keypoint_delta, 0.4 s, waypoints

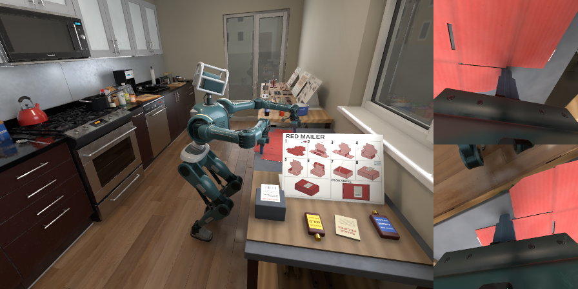R 267 636 1224, -2 100 3, 39 -2 92, 0. L 596 634 1532, 18 97 14, 39 -21 90, 0. Base. Camera 648, -2 42 91, 100 6 0

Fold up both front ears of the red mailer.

R489501423503500497498500498 L467498471468509482472504480 B500500500
